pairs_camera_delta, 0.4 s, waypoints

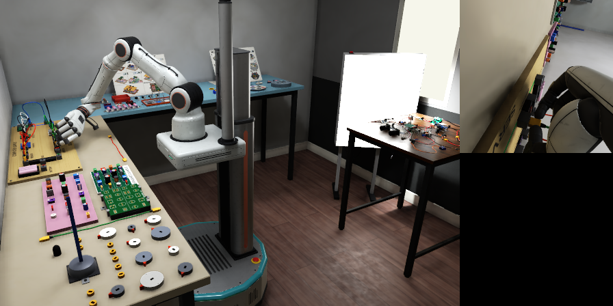R -823 -44 1742, -74 61 -29, 54 28 -79, 4, tips 23 49 154, 25 85 156, 9 64 89, -14 61 80, -31 59 72. Base. Camera 1516, -2 -92 -39

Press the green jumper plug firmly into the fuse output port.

position x=+41 y=-52 z=+16 rotation rx=+3.1 ry=-0.5 rz=-3.3 grip=+1 thumb thumb_x=+0 thumb_y=-2 thumb_z=+0 index index_x=+0 index_y=+1 index_z=+0 middle middle_x=+0 middle_y=-3 middle_z=+10 ring ring_x=+0 ring_y=-2 ring_z=+5 little little_x=+1 little_y=-3 little_z=+8 | base forward=+0 left=+1 turn_left=+0.0
